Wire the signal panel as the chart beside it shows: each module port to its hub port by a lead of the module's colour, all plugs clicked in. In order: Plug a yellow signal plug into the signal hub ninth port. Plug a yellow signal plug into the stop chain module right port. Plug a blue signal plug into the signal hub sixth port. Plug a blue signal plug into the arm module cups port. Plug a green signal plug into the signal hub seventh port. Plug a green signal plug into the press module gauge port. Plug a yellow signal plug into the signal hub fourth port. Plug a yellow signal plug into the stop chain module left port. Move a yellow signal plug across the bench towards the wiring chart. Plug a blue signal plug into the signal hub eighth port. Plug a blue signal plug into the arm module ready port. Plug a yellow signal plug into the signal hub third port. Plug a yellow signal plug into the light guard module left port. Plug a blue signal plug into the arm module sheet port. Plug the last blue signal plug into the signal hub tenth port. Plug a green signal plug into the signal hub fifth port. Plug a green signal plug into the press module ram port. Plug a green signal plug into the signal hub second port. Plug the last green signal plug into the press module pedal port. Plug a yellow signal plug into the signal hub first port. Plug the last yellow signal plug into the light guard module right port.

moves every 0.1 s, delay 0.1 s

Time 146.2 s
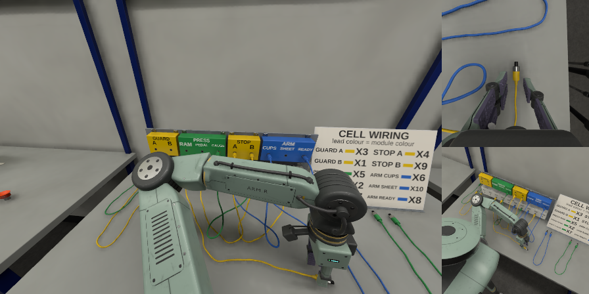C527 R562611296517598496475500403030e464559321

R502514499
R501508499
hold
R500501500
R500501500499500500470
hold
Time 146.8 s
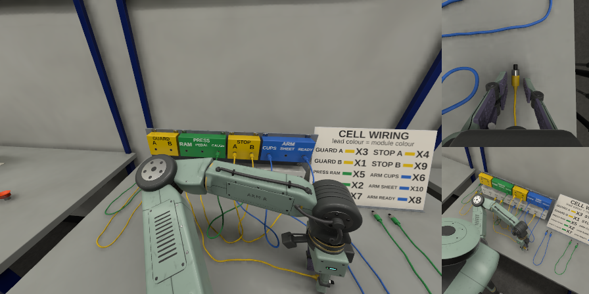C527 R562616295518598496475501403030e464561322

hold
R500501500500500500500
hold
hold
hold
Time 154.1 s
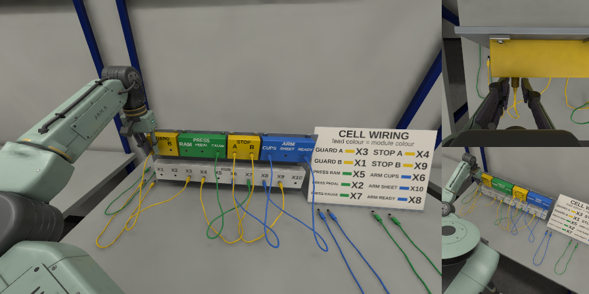C527 R435567371502598520600500491026e428549279

Re501495497
R500499499
R502493498
R507488496
R523486492
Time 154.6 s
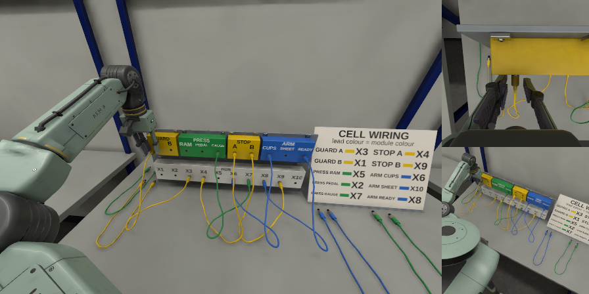C527 R436566370502598520600500491030e429547278

R540487488
R552491487
R554496487e502500505
R556498488e503501509
R555499488e506497509
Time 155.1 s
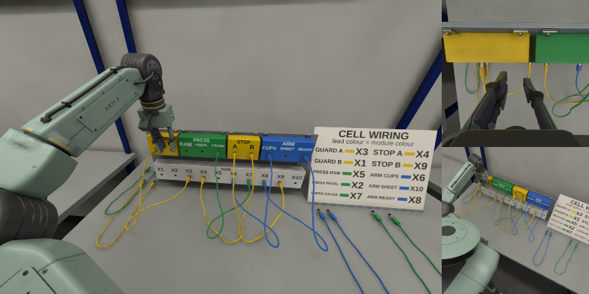C527 R456561365501598521600500491030e430545277

R556499487e509492509
R556499487e511490510
R556499488e513488511
R556499488e516488513
R555499488e517494520
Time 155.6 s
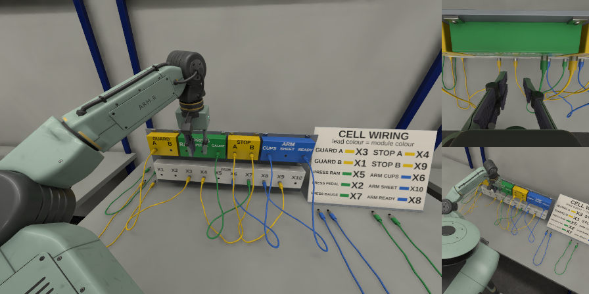C527 R484560359501598520600501491030e435541282

R556499487e518499527
R554499488e521496525
R555499488e524496526
R556499488e528498529
R556499488e530496528
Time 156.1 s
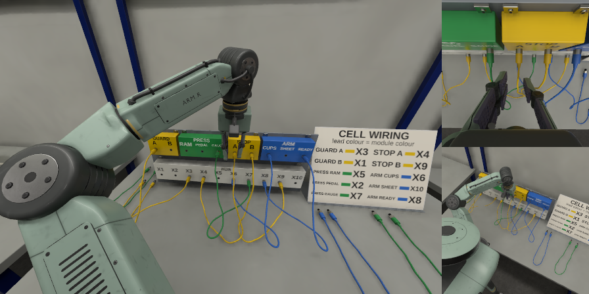C527 R513559353501598520600500491030e445538293

R553500488500500500500e534499530
R554499488e536498527
R555500488e539495523
R555499488e542498524
R555498487e545498522
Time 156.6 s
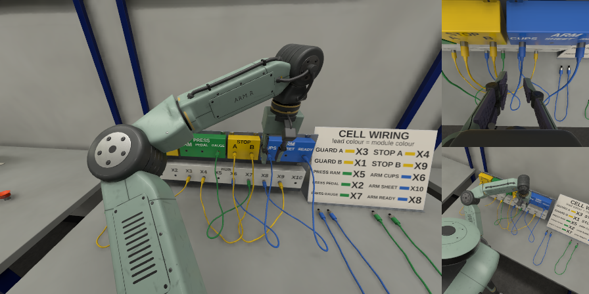C527 R542559346501598520600501492030e463536308

R554500488e545496516
R555500488e549501517
R556501488e551502516
R555507489e548501511
R551515490e542500506
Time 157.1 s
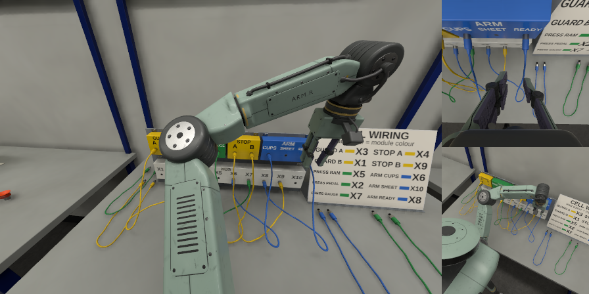C527 R571559340501598520600501491030e488536318

R545528491e537514511
R537539495e529526517
R524549499e515530517
R513553501e503526514
R505556502e495526513
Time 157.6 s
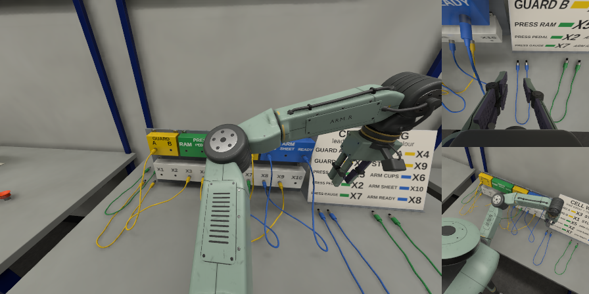C527 R591574337501598520600501491030e505543324

R501555503e492525512
R499554503e492524510
R500546503e494521508
R500533502e496516506
R500521502e498511504
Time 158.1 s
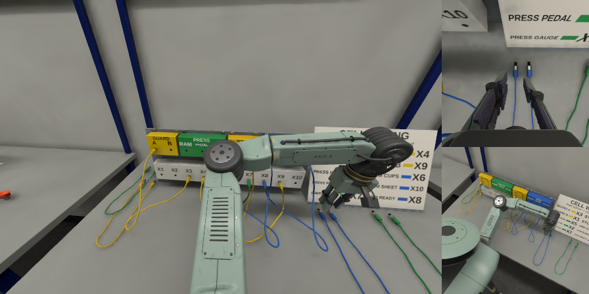C527 R593602338501598520600501491030e503556329

R499511501e499506502
Re499501500
hold
hold
R500506499499500500495
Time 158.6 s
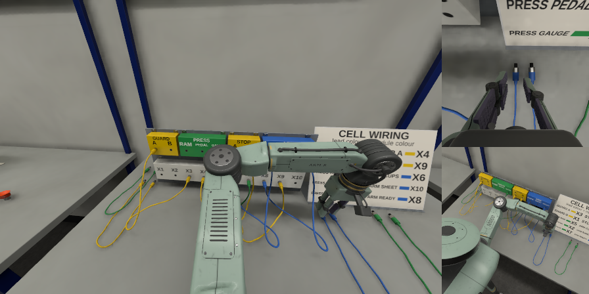C527 R593608339501598520600500491030e502558330

R501513499498500500500
R501518501498500500500
R500519502
R500514501499500500500
R500507501
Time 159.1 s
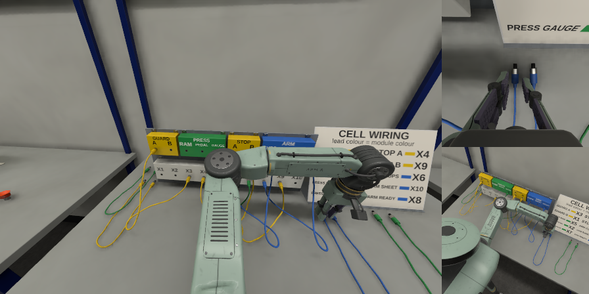C527 R593614339501598518600500491025e502562332

hold
hold
R500500500500500500475
hold
hold
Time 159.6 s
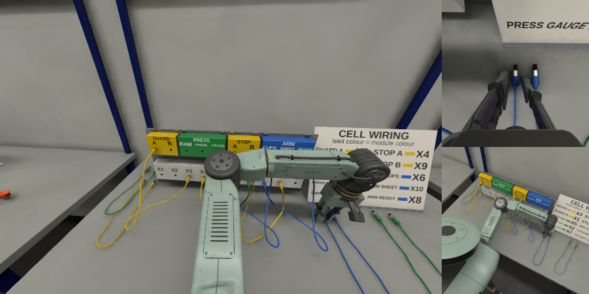C527 R593616339501598518600500491025e502563332

hold
hold
hold
hold
hold
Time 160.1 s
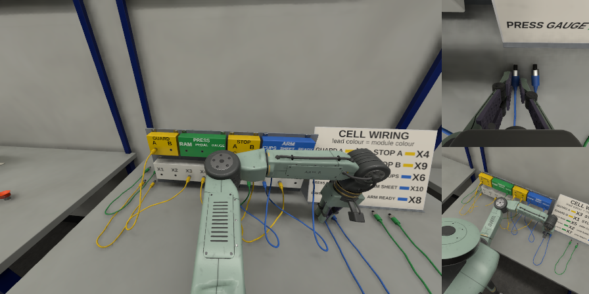C527 R593616339501598518600500491014e502563332

R500492500
R500482500
R500466500e502482495
R500453500e503475492
R500444500501500500500e505472490
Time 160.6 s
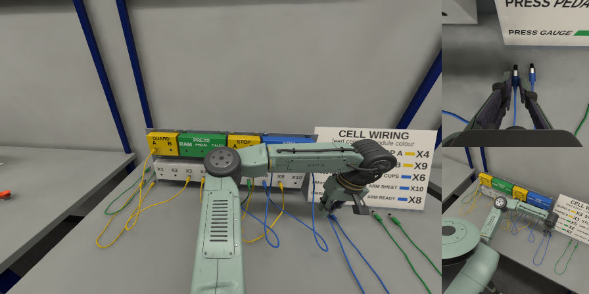C527 R593606339502598518600500491014e502560331

R500445500e506474490
R498444501e506474489
R495444502501500500500e503474488
R489447505503500500500
R480449509504500500500
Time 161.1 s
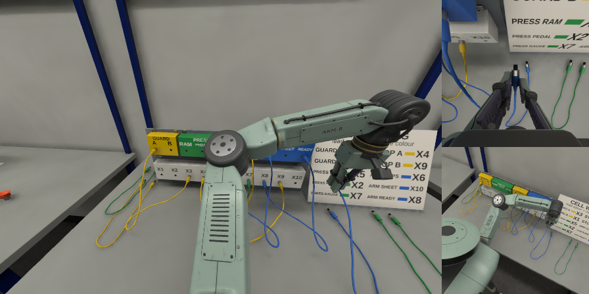C527 R592577340502598519600500491014e504546326

R468462515505500500500
R458474520506500500500e465490492
R451486523506500500500e456497494
R449495523e455504495
R456506519499500500500e463511499
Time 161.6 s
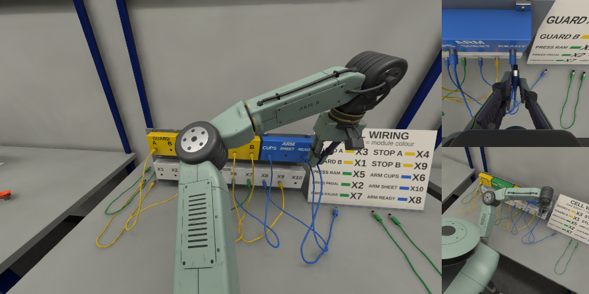C527 R572562348503596528600500491014e491540321

R465512513495500501500e473513501
R477513507493500501500
R488510503494499501500
R495506501
R499502500499500501500
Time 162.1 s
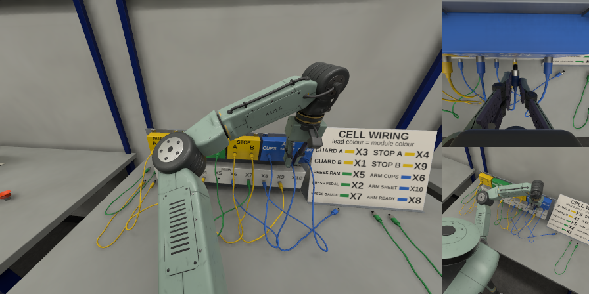C527 R559567353502598520600500491014e478546321

hold
hold
hold
R500500503
R500500505
R500500506
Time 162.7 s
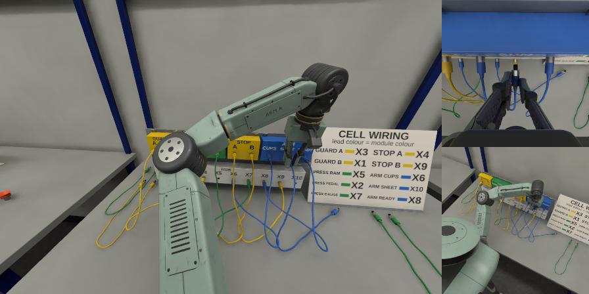C527 R558567353502598520600500491014e478546322

R501500506
R501500505
R501500505
R500500506
R500500506
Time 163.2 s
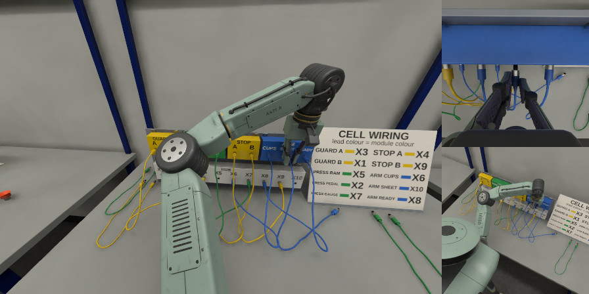C527 R559567356502598520600500491014e479546322

R501500507
R501500507
R501500508
R501500509
R501500509
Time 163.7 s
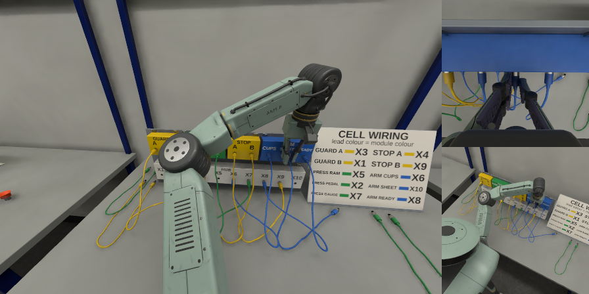C527 R559567358501598519600501491014e481547323

hold
hold
R500500503
R500501501502500499516
R500501500
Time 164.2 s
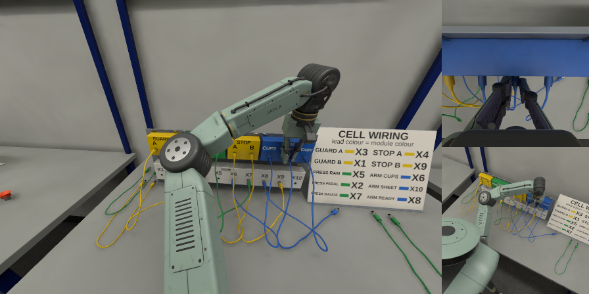C527 R559567359501598519600500491014e481547323

hold
hold
R500499500
hold
R500499500
R502494497502500500500
